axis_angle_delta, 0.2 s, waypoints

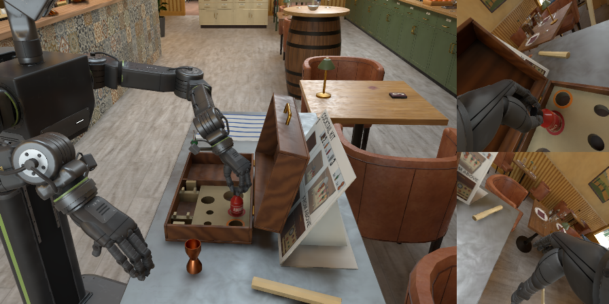R 574 -395 256, 0 0 -100, 100 0 0, 81, tips 13 -10 103, 18 89 104, 3 90 105, -11 90 102, -24 88 86. L 608 78 111, 2 -1 -100, -97 26 -2, 11, tips 13 -26 104, 20 -49 105, 4 -50 105, -8 -35 47, -18 -35 43. Base. Camera 909 -787 694, -31 84 -45, 94 35 -1

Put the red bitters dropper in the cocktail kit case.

right position: 0.0 0.0 0.0; rotation: -0.78 -0.63 0.01 0.1
left position: 0.0 0.0 -0.1; gripper: 0.0; thumb: 0.2 -2.0 -0.7; index: -0.2 1.1 -0.4; middle: 0.0 0.8 -0.4; ring: 0.0 0.0 0.0; little: 0.0 0.0 0.0
